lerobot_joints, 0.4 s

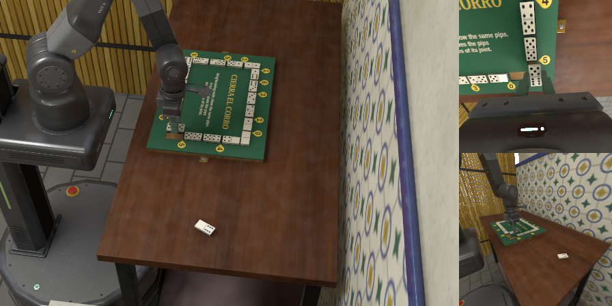R joints -22 42 123 0 15 19, 360 49 68, 0 0 -100, 4 -100 0, 23. Torso joints 480. Base. Camera 659 -1175 1373, -8 66 -75, 99 13 1
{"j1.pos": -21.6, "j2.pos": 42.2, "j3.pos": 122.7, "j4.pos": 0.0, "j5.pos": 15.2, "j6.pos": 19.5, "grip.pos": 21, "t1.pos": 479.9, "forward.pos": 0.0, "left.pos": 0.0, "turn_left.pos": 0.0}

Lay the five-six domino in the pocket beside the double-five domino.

{"j1.pos": -23.5, "j2.pos": 46.4, "j3.pos": 123.7, "j4.pos": 0.0, "j5.pos": 10.0, "j6.pos": 23.0, "grip.pos": 14, "t1.pos": 480.0, "forward.pos": 0.0, "left.pos": 0.0, "turn_left.pos": 0.0}
